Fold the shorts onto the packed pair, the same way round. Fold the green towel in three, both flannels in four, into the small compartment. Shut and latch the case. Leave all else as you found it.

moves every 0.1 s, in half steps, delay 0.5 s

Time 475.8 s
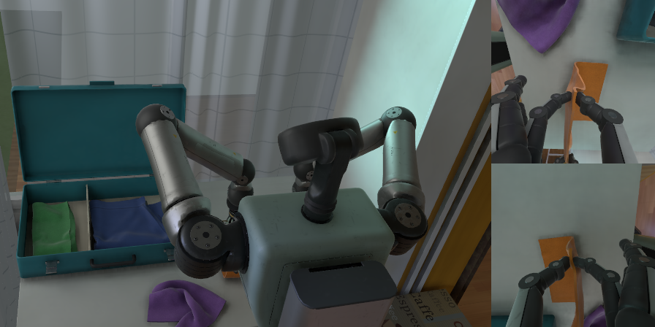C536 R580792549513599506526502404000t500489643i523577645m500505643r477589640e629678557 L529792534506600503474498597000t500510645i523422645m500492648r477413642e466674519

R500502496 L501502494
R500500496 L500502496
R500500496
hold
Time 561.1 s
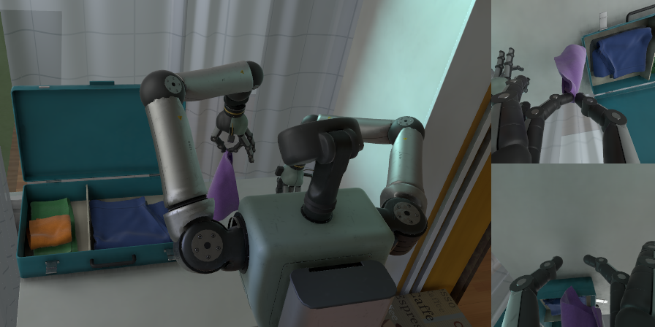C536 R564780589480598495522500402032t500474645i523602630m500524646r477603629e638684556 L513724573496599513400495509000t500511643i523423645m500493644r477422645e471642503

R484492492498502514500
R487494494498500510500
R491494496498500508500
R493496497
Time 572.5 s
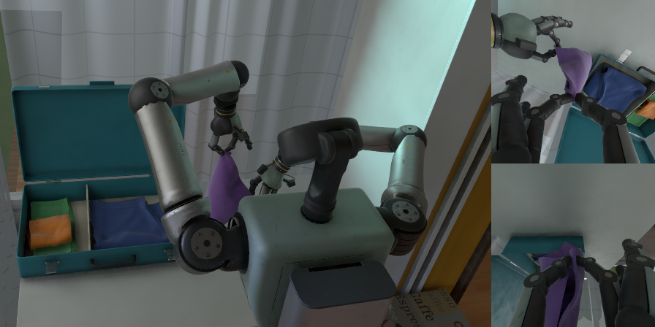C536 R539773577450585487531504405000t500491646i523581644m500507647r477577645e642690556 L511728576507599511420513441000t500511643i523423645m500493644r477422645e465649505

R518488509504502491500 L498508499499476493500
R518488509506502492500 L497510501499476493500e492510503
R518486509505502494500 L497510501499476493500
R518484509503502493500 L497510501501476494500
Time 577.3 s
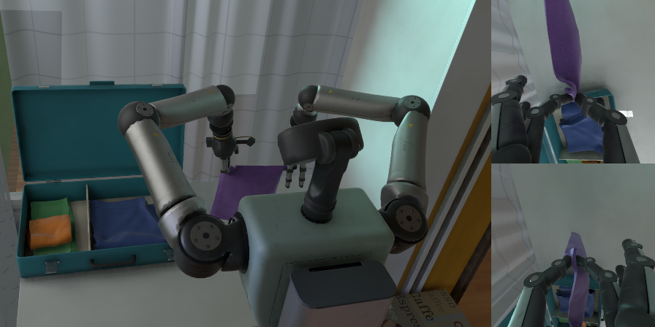C536 R566751598495598517526517405000t500491646i523581644m500507647r477577645e634665552 L515751584517597519493520402000t500511643i523423645m500493644r477422645e457669513

hold
hold
hold
hold
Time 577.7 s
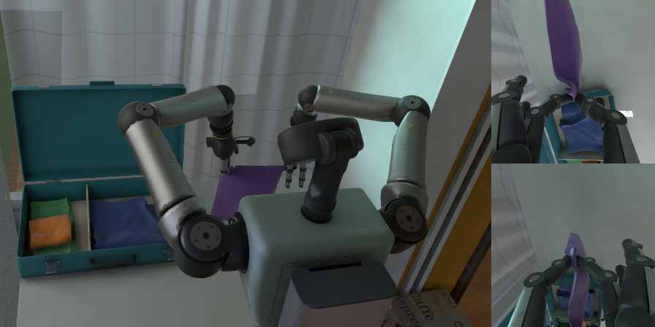C536 R566751598495598517526517405000t500491646i523581644m500507647r477577645e634665552 L515751584517597519493520402000t500511643i523423645m500493644r477422645e457669513

hold
hold
hold
hold
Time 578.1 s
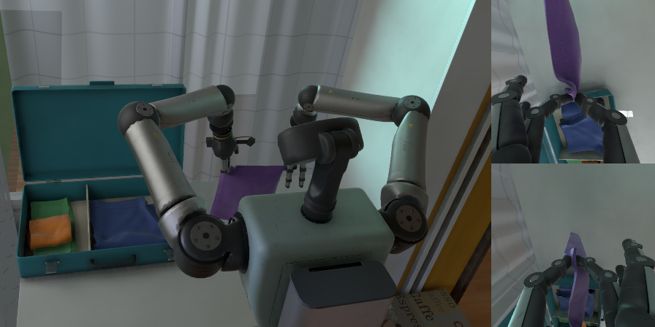C536 R566751598495598517526517405000t500491646i523581644m500507647r477577645e634665552 L515751584517597519493520402000t500511643i523423645m500493644r477422645e457669513

hold
R500498496 L500498496
R501498494501500498500 L501500494
R502498492e489492499 L502500492
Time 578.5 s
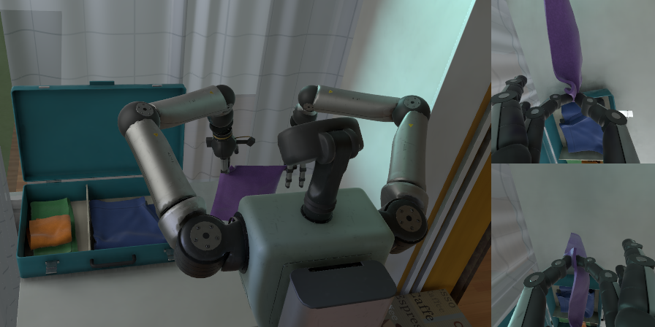C536 R566751598495598517526517405000t500491646i523581644m500507647r477577645e634665552 L515751584517597519493520402000t500511643i523423645m500493644r477422645e457669513

R502498492499500497500e486486496 L502498492
R502498490499500497500e484486497 L502498490497498501500
R503500488500502496500e486488498 L501500487
R505500485498502495500 L505500485
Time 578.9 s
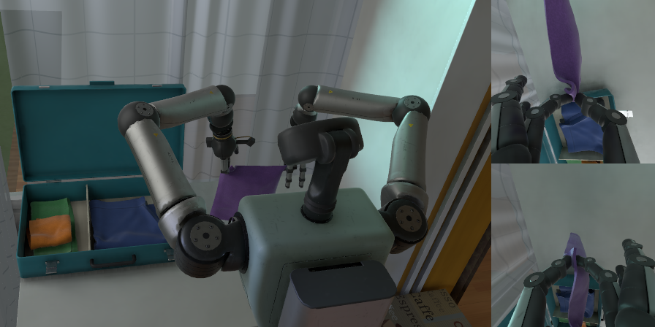C536 R566751597495598517526517405000t500491646i523581644m500507647r477577645e634665552 L516751584517597519493520402000t500511643i523423645m500493644r477422645e457669512

R507502481499500493500 L505502480
R508502477498500490500 L506504474498502499500
R509504471499500488500 L507506470496500498500
R511508468499500488500e479486497 L507508466496500498500
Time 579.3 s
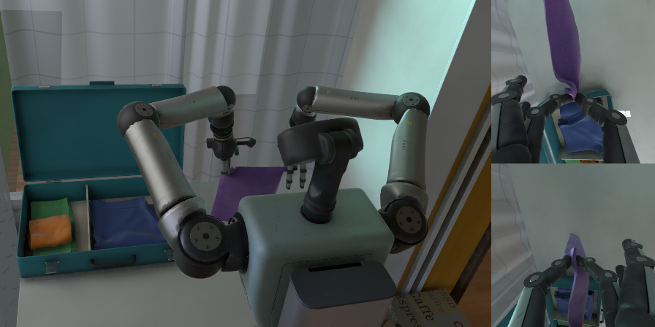C536 R567751596498599516526516405000t500491646i523581644m500507647r477577645e632662551 L516751582517597518494519402000t500511643i523423645m500493644r477422645e457670512

R512512466498502490500e479480492 L507510466
R510512465496502494500e486488496 L507514466498500499500
R510514465497500496500 L507516466
R511518468499500497500 L509518467498500499500
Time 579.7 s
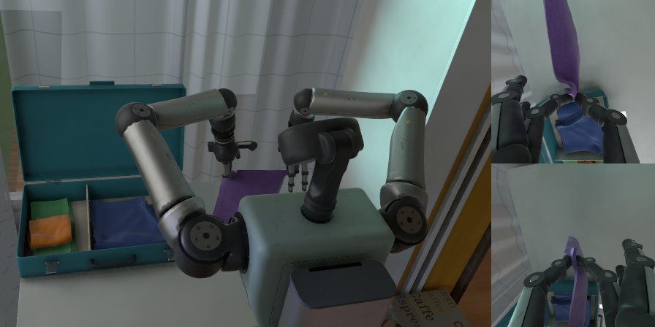C536 R568752592504599515527513405000t500491646i523581644m500507647r477577645e630660550 L517752578517597517493518402000t500511643i523423645m500493644r477422645e455670512

R512522470 L508522468
R510522469498500499500 L508522468498500499500
R508522468 L506522468
R508524468 L508524468498500499500
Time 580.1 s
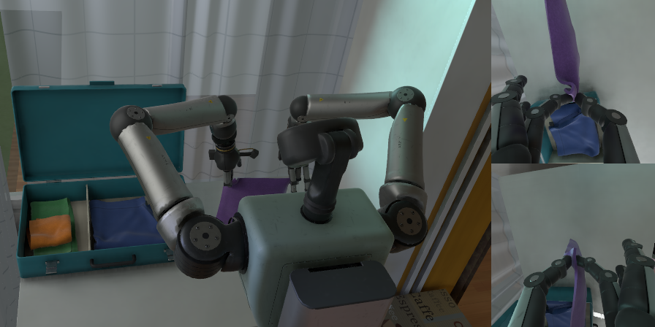C536 R571755585510599513527510404000t500491646i523581644m500507647r477577645e628657549 L519755571518597515493517402000t500511643i523423645m500493644r477422645e453671510

R509524471 L507524470498502499500
R509524471498500499500 L507524470
R509524471 L507526470499502502500
R507526470 L507526470
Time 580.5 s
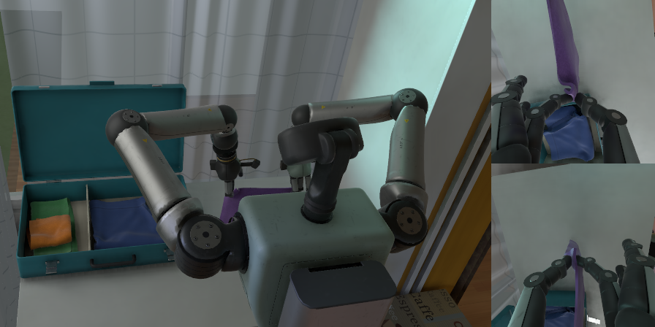C536 R573760579511599512527509404000t500491646i523581644m500507647r477577645e629659550 L520760565518597514493516401000t500511643i523423645m500493644r477422645e450674510

R506524472 L508524473500502500500e499510502
R506524472 L508526473500504500500e497508501
R507526470497500501500 L506526472
R506526472 L506526472500502500500
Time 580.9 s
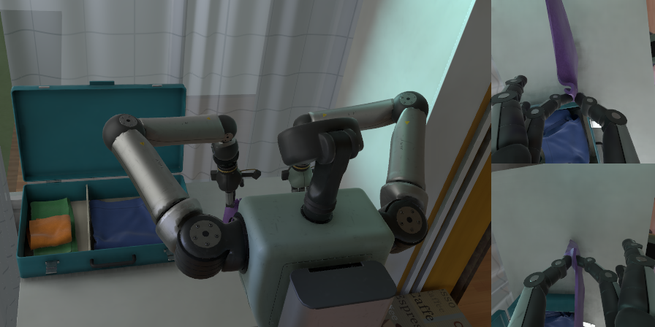C536 R575766573511599512527508404000t500491646i523581644m500507647r477577645e631661551 L522766558519597513492515401000t500511643i523423645m500493644r477422645e448677509

R508526473 L506526472
R508526473 L507526475500502500500
R506526472 L508528473498504499500
R506526472498500499500 L508526473
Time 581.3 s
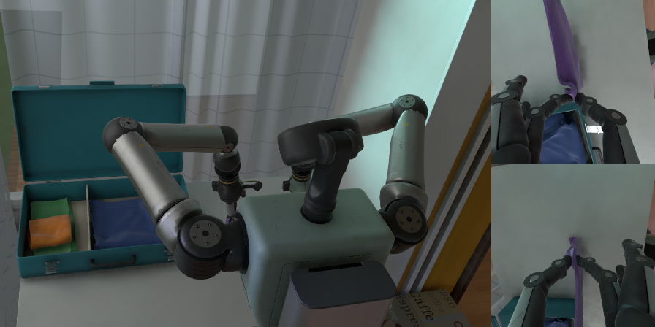C536 R576772567512599511527508404000t500491646i523581644m500507647r477577645e632664552 L524772553518598513490515402000t500511643i523423645m500493644r477422645e448679510

R506526472496500498500 L506526472498502499500
R506524472 L506526472498502499500
R506526472496500498500 L506526472498502499500
R508526473 L506526472498502499500
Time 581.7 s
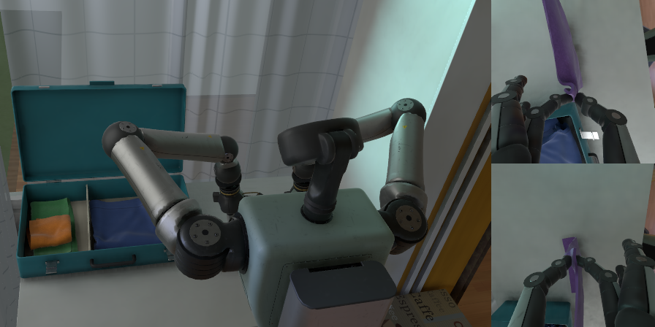C536 R578778562511599511527507404000t500491646i523581644m500507647r477577645e632668553 L525778547518598512488515402000t500511643i523423645m500493644r477422645e448683510

R508524473497500501500 L507526475496504500500
R508524473497500501500 L507526475
R507524475496500498500 L508524473498502499500e505512504
R507522477496500498500 L507522477498502499500
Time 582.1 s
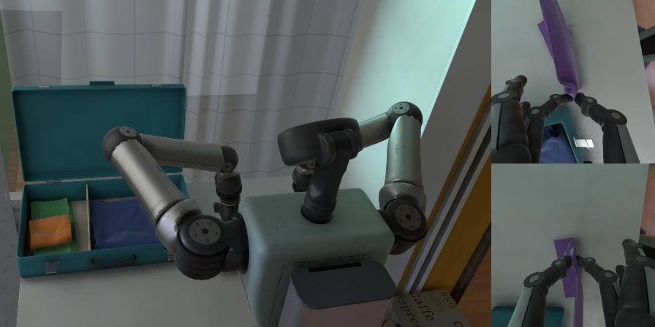C536 R579784556512599508527505404000t500491646i523581644m500507647r477577645e632672555 L527784542519598510487513402000t500511643i523423645m500493644r477422645e447687511

R503518479 L505518480498502499500
R504516482 L504514482498502499500
R503510488498500499500 L504510486
R502506492 L503506493
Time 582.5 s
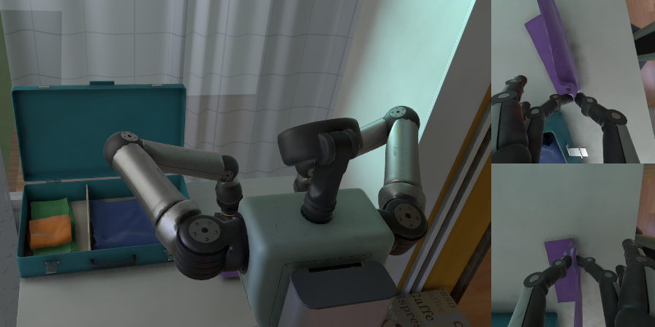C536 R581790550512599506526503404000t500491646i523581644m500507647r477577645e631676556 L528790536520598508485511402000t500511643i523423645m500493644r477422645e448692512

R502506492 L503506493
R502504492 L501504494
R501502494 L501502494
R500500496 L500502496498502499500
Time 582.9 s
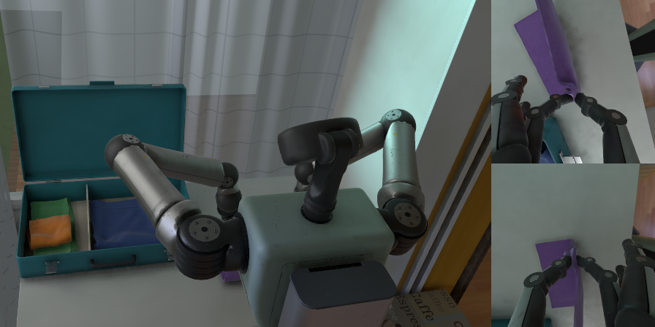C536 R582794547513599505526501404000t500491646i523581644m500507647r477577645e630679557 L529794532520598506483510402000t500511643i523423645m500493644r477422645e448694512

R500500496 L500502496
L499500497500500500500
hold
hold
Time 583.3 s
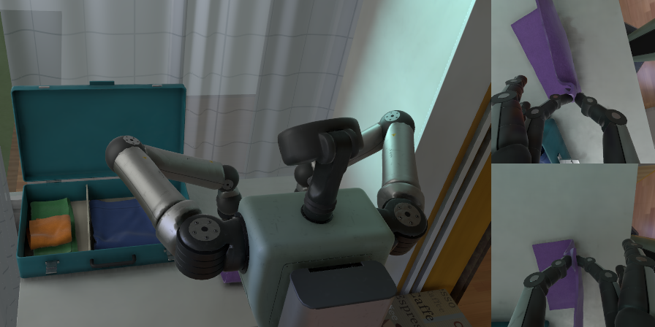C536 R582795546513599504526500404000t500491646i523581644m500507647r477577645e630681557 L530795531520598506483510402000t500511643i523423645m500493644r477422645e449695513

hold
hold
hold
hold
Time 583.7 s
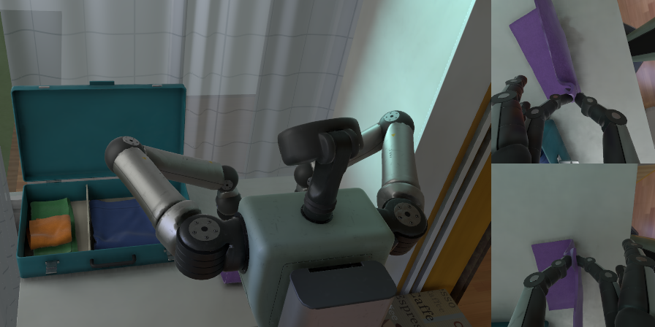C536 R582795545513599504526500404000t500491646i523581644m500507647r477577645e629681557 L530795531521598505482509402000t500511643i523423645m500493644r477422645e448696513

R500500500
R499500502497500501500 L500500500
R499502502 L499502502
R498502504498500499500 L499502502498500499500
R497502505496500498500 L498504504498498499500
R496504509494500499500 L497506507498498499500
R493508514491502500500 L495508511496498500500
R492512521488502501500 L493512514494498499500
R491516524487500500500 L493516519494496499500
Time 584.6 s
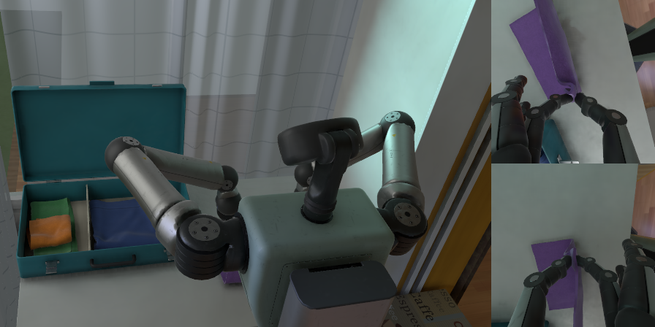C536 R582796546513599503526499404000t500491646i523581644m500507647r477577645e630681557 L529796531521598505482509402000t500511643i523423645m500493644r477422645e448696513

R490520526486500498500 L490520522495494497500
R486522529484502497500 L490524522493494497500
R486524529484502497500t500529482 L487526523492494498500
R488526530482500496500 L489526524494494499500
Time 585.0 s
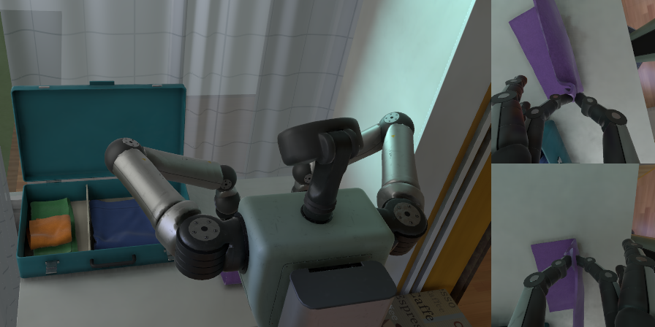C536 R581797548514599498526495404000t500491646i523581644m500507647r477577645e630682558 L529797533521598503484507402000t500511643i523423645m500493644r477422645e449697513

R490530531483500494500 L490526522494492499500
R490530531483502494500 L491528520494490499500e512514508
R491530529483502494500 L491530518494490499500
R490532526483502494500 L491530520494490499500
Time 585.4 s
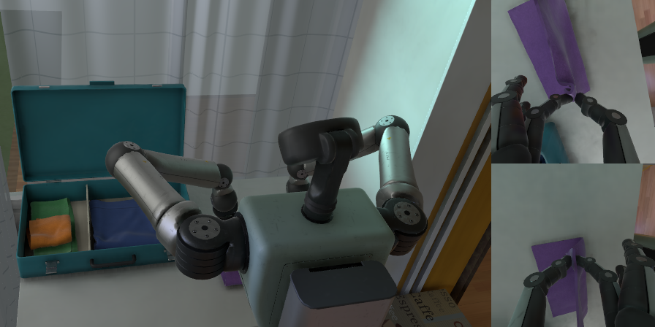C536 R579801554514598487525484405000t500491646i523581644m500507647r477577645e627686559 L527802538522597499487502401000t500511643i523423645m500493644r477422645e449700513

R491532524485500495500 L491528518494492499500
R492530523485500495500 L493528514496492500500
R491526518486500496500 L495524511497492501500
R494524513488500497500 L496520509498494499500
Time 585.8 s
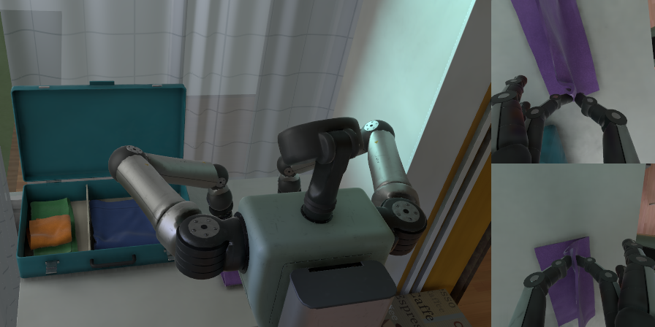C536 R576808561518595474524470408000t500491645i523581644m500507647r477577645e618692560 L525808543523597495493496400000t500511643i523423645m500493644r477422645e451703514

R496520509492500498500 L495518506498494499500
R497512507495500497500 L496512505
R498508504496500498500 L498508504497498501500
R499504502498500499500
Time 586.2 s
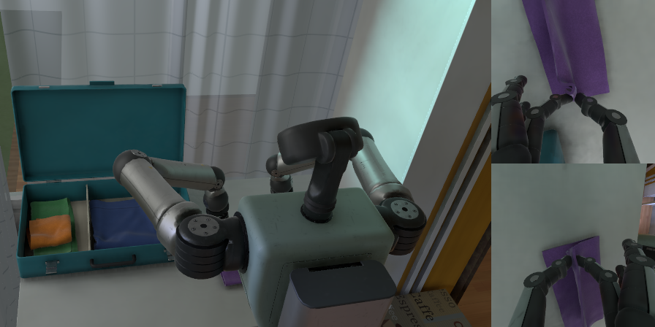C536 R574815567521590462522457412000t500491645i523581644m500507647r477577645e605701560 L523815547524597492499492400000t500511643i523423645m500493644r477422645e453708515

R502504501498502499500 L500504500500498500500
hold
R501502498
L500498500
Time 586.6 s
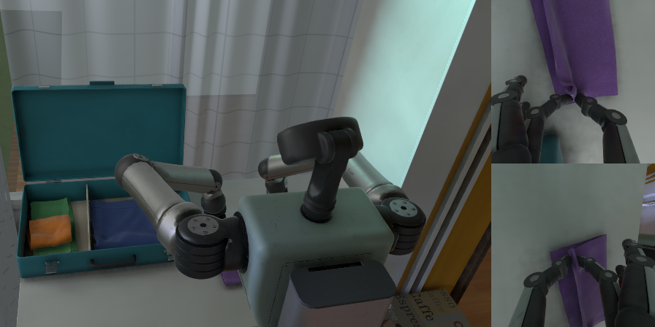C536 R572819570523586455521451416000t500491645i523581644m500507647r477577645e595708557 L522819549524597491503490401000t500511643i523423645m500493644r477422645e454711515

hold
hold
R502498496498500499500
hold
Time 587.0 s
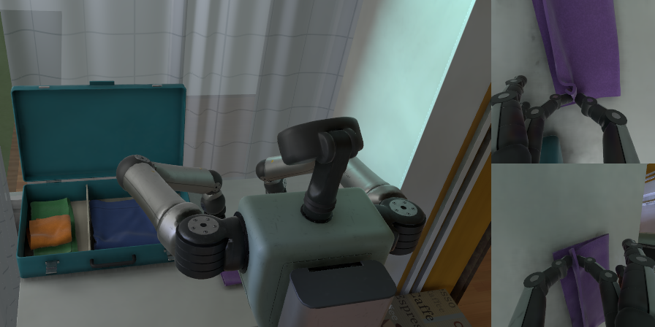C536 R572820571523586454520449416000t500491645i523581644m500507647r477577645e592710556 L522820550524597491504489401000t500511643i523423645m500493644r477422645e455711516

R502498496
hold
hold
R504498497
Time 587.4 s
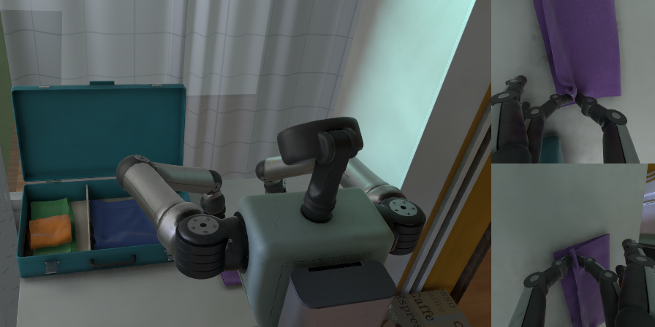C536 R572821571523586454520449416000t500491645i523581644m500507647r477577645e592710556 L522820550524597491504489401000t500511643i523423645m500493644r477422645e455711516

R504498495 L503500499
hold
hold
hold
R503498499502500501500t500526485i500501499m500462474r500503499 L501496498t500479489m500529482
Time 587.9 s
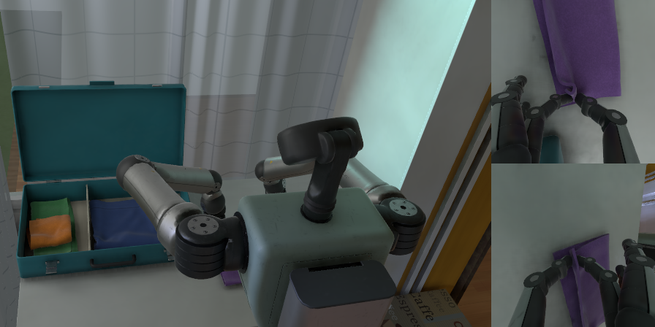C536 R572820571523585453519448417000t500491645i523581644m500507647r477577645e591711556 L522820550524597491504489401000t500511643i523423645m500493644r477422645e455711516

R502498501t500516491i500510494m500475486r500511494 L498496499t500481490m500527484
R500496500t500501498i500514492m500496497r500516491 L497496501t500486493i500493497m500520489r500494497
R501496498502500501500t500499500i500518488m500500499r500518489 L497496501t500497499i500484491m500505498r500483491
R501496498t500496499i500514489m500504499r500516489 Lt500505501i500482490m500493502r500480488
R500498500502500501500t500498500i500508494m500501499r500511492 L500496500t500505502i500482487m500492503r500484489
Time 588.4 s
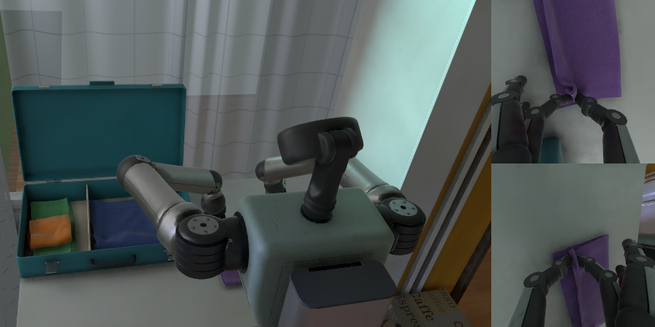C536 R572820570523585453519448417000t500491645i523581644m500507647r477577645e592711556 L522820550524597491504489401000t500511643i523423645m500493644r477422645e455712516

R500498500502498501500t500494499i500504496m500504499 L500494500t500509502m500488503r500489491
Rt500498500i500504497m500502500 L498494499t500504501i500492493m500494502
R501496498502500501500t500495500i500502498m500505500 L498496499t500505500m500495500
R500496500t500493500m500507500 L498496499t500505500m500496500
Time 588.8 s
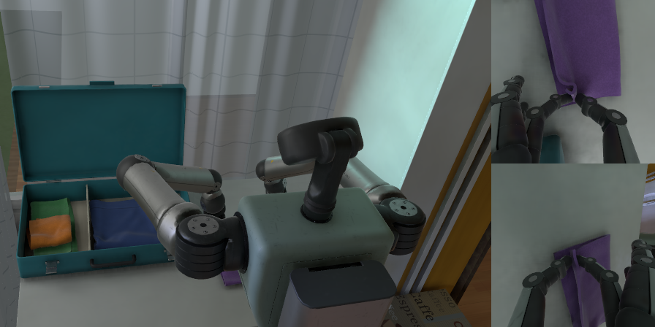C536 R572820571523586454520450416002t500490645i523594637m500509647r477592637e593710556 L521820550524597491504489401001t500512643i523417643m500493644r477416642e455711516

R501496498502500501500t500492500m500508500
R502498496i500502498
hold
R502498501 L501498498
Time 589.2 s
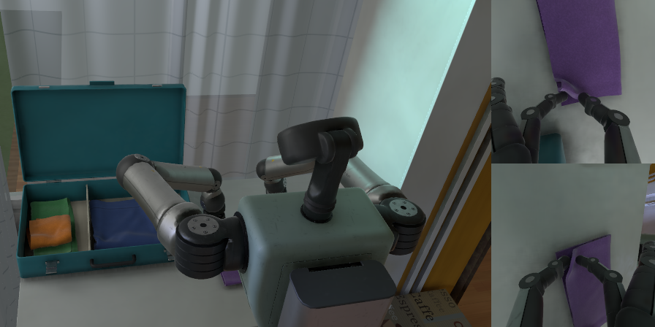C536 R572820572523586455521451416009t500486645i523602630m500512646r477602630e593710557 L521819551524597491505489401017t500518645i523400631m500483647r477399630e454711516

R500494509506500501500t500494500m500504500 L497488501501502503500t500504500m500496500
R497490521512500503500t500495501m500502501 L496476505503502504500t500501500m500499500e504478506
R494482532517500506500t500493500i500503497m500505500 L495464506506504505500t500504500m500496500
R493474539522498506500t500492500m500507500 L497458505508508506500t500506500m500494500
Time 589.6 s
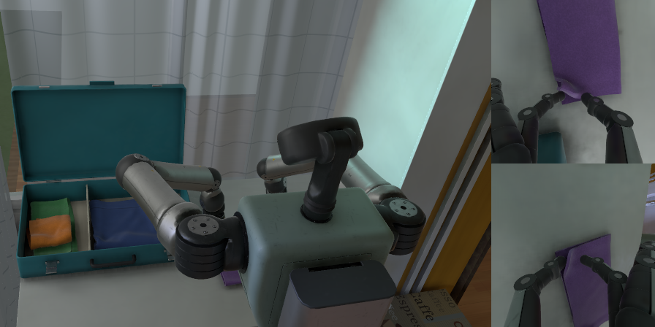C536 R572820572522587456521452415022t500480645i523600632m500519646r477601630e594709557 L521819551524597491505489401025t500522645i523397629m500480647r477398629e454711516

R502468538524498505500t500494500m500507500e532470511 L500456504510514507500t500509500m500490500
R509462537524498505500e544470510 L506458501511522510500t500509500
R520460534522498504500e548466507 L513460500513528510500
R527456532522498504500 L518462500511528510500
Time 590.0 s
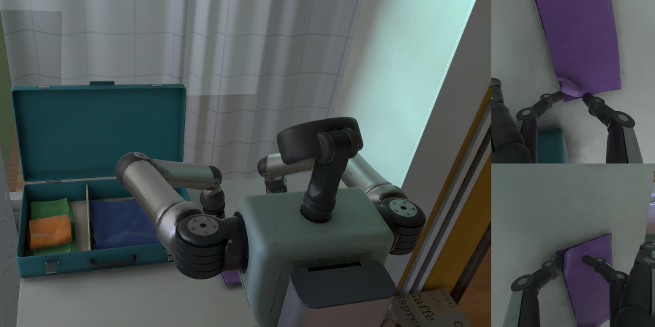C536 R572819575522589460521455413029t500476645i523600631m500522646r477601630e595708557 L520816552523597491504490401030t500524645i523397629m500477647r477398629e454708516

R530456525522498504500 L518464500512528508500
R529460518522498504500e562478500 L518468500510528507500
R527464513519498502500 L519472498506528507500
R526466510514500502500 L522474499503530508500
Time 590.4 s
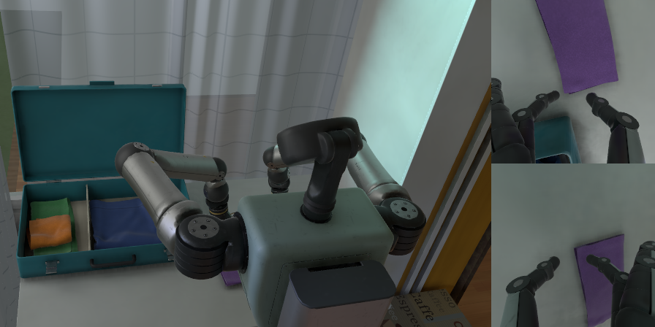C536 R571813584519595475524471407042t500469645i523600631m500529647r477601630e603700560 L520808553517598497494498400044t500531645i523397629m500469647r477398629e455701517

R523468508513500501500 L523476498501530507500
R523470507513500501500 L524476496499530506500e539472516
R523470507512498499500 L525478494499530506500
R522472504512498499500 L528480491501530507500
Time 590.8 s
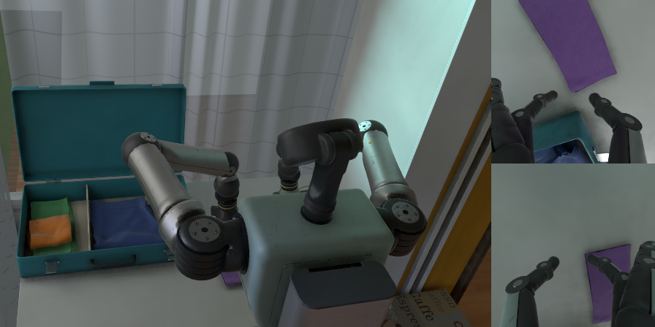C536 R577804590516598492526488404043t500469645i523600631m500530647r477601630e617692560 L523800554511599502473505404050t500535645i523397629m500467647r477398629e458695519

R519476502511500501500 L528484491501528507500
R517480501510500502500 L526486492500524504500
R513484501508500502500 L520490494500518504500
R508488502504500500500 L513494495501514503500
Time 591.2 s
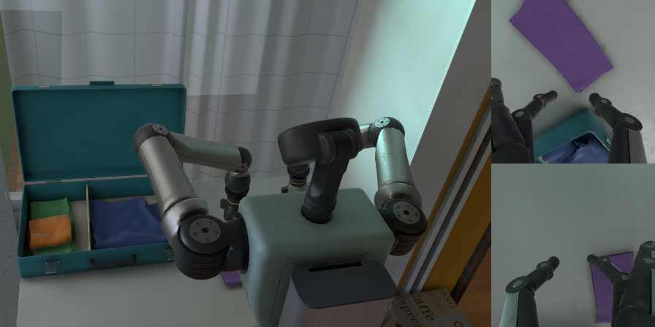C536 R583798593515599502526498403043t500469645i523600631m500530647r477601630e626687559 L528795554506600501452504413050t500535645i523397629m500467647r477398629e465689522

R503492499503500499500 L506496496
L502498496500502500500
hold
hold
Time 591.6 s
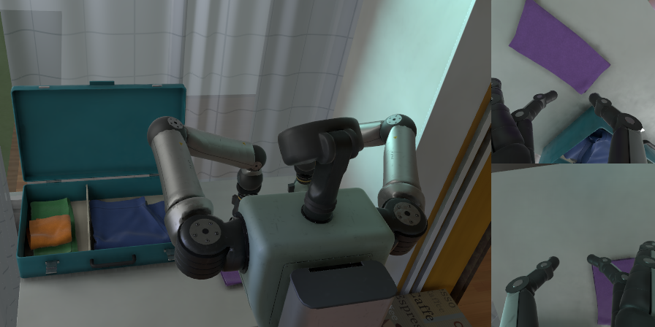C536 R587793594514598510527506404043t500469645i523600631m500530647r477601630e633683557 L534792552502600500434501425050t500535645i523397629m500467647r477398629e473685525

hold
hold
R496498498 L497500496
hold
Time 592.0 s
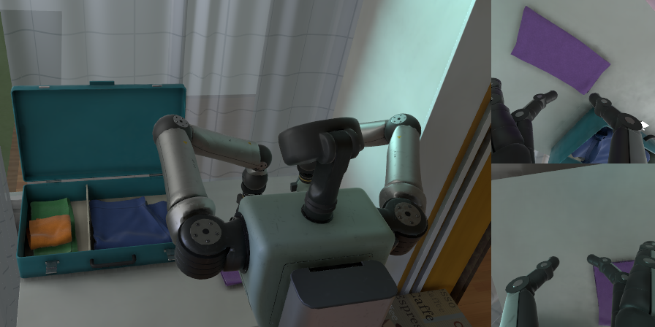C536 R588791594514598513527509404043t500469645i523600631m500530647r477601630e634682557 L536791552500600500430500429050t500535645i523397629m500467647r477398629e476684525

hold
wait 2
Lt500506501i500504503m500494501r500504503
Lt500519504i500513510m500481503r500512510
Lt500533502i500522515m500472502r500522515
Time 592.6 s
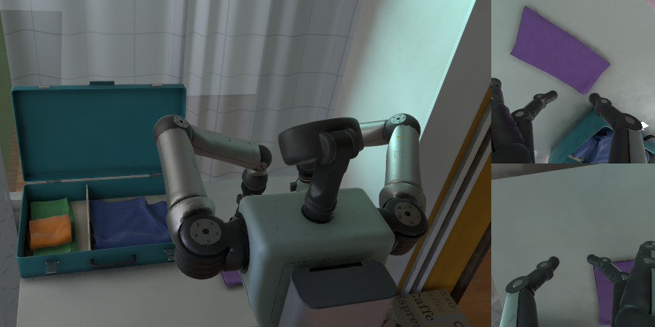C536 R588791595514598513527509404043t500469645i523600631m500530647r477601630e634682557 L536791552500600500430500429050t500535645i523397629m500467647r477398629e476684525

Lt500533499i500524514m500465498r500524514
Lt500527497i500518510
Lt500515496m500485497r500510504
hold
hold
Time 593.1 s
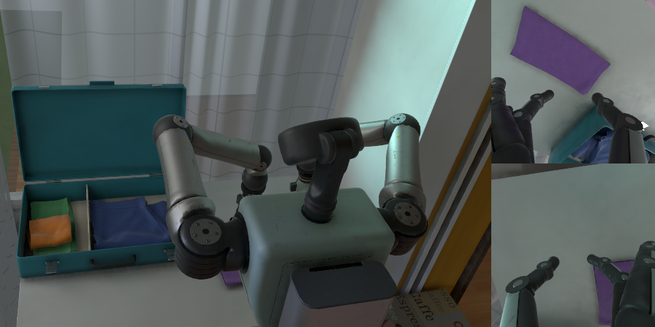C536 R588791595514598513527509404043t500469645i523600631m500530647r477601630e634682557 L536791552500600500430500429070t500544648i523404634m500457649r477404634e476684525

Lt500501499i500503500m500502500r500503501
L501498498500502500500t500496500i500506500m500506500r500506501
L502500496t500492500i500509500m500509500r500509500
L504502497500502500500t500490500i500510500m500510500r500511500
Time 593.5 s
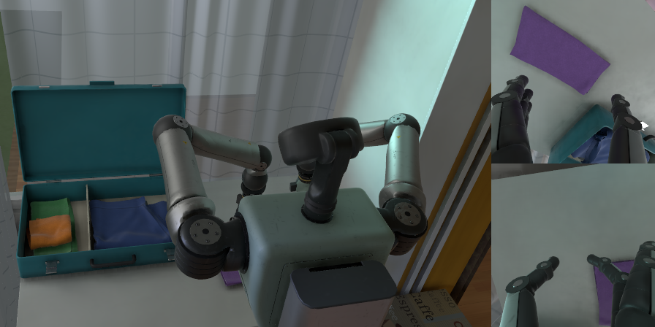C536 R588791595514598513527509404043t500469645i523600631m500530647r477601630e634682557 L536791552500600500430500429126t500573646i523425646m500427647r477425646e476684525

L504504497500504500500t500490499i500510499m500510499r500510499
L505504498500506500500t500492500i500510500m500510500r500510500
L508504497500506500500t500493500i500511500m500511500r500510500
L511508496500508500500t500494500i500511500m500511500r500511500
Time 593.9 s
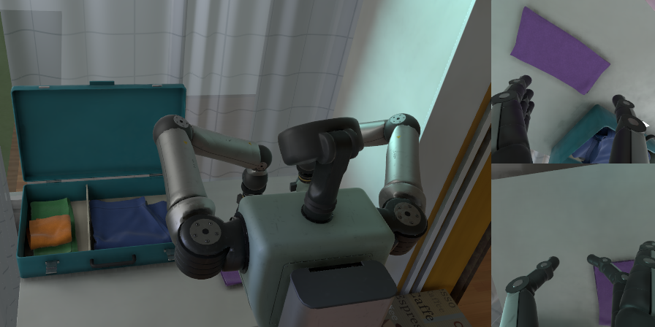C536 R588791595514598513527509404043t500469645i523600631m500530647r477601630e634682557 L536791552500600500429500429124t500572645i523430647m500430647r477430647e476684525

L512512497501512498500t500493500i500511500m500511500r500511500
L517516497501514498500t500493500i500511500m500511500r500511500
L519520498502516501500t500492499i500511500m500511500r500511500
L520522496502518501500t500491500i500505500m500505500r500505500
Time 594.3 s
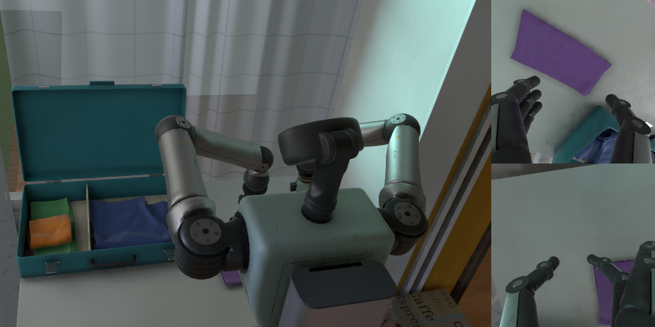C536 R588791595514598513527509404043t500469645i523600631m500530647r477601630e634682557 L537792552500600500427500432101t500561645i523442647m500443647r477442647e477685526

L520524494500518500500t500490500i500505500m500505500r500505500
L520526496500518500500t500490500i500504500m500503500r500504500e523512507
L518528495501518498500t500490500e526510506
L515528496501518498500t500495500i500504500m500504500r500504500e520514505
